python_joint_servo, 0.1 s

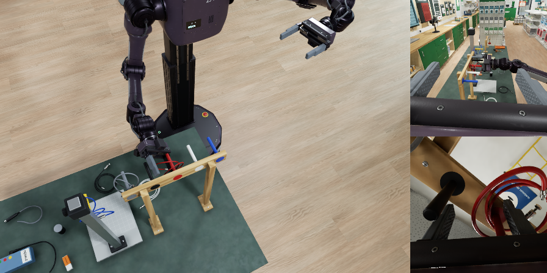R joints -3 12 20 107 -19 -13 -27, 624 -370 1203, 100 0 0, 0 71 -70, 70. L joints 53 67 -24 103 -48 50 -112, 502 166 1473, 14 -99 -7, -98 -13 -12, 110. Torso joints 916. Base. Camera 1031 -470 2174, -42 26 -87, 44 89 5
right.servo_j([-0.057, 0.215, 0.343, 1.861, -0.333, -0.219, -0.473])
right.gripper.move(0.070)
left.servo_j([0.924, 1.163, -0.417, 1.803, -0.835, 0.873, -1.962])
left.gripper.move(0.110)
torso.move(0.916)
base.move(0.000, 0.000, 0.000)

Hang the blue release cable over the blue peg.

right.servo_j([-0.059, 0.212, 0.341, 1.865, -0.331, -0.221, -0.474])
